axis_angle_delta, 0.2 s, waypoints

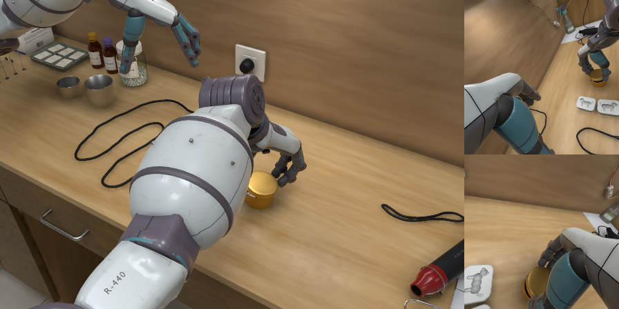R 866 78 61, -15 9 -98, 98 15 -14, 60, tips 20 15 153, 30 94 154, 6 97 155. L 702 302 223, 0 0 -100, -100 0 0, 119, tips 22 14 152, 30 -130 154, 6 -130 154. Camera 649 -553 691, 18 74 -65, 97 -24 0

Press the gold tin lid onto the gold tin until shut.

right position: -0.3 0.1 -0.2; rotation: -0.45 -0.89 -0.09 0.1; gripper: 4.6; thumb: 0.0 0.6 0.0; index: 0.0 -0.3 0.0; middle: 0.0 -0.3 -0.1
left position: 0.0 0.0 0.0
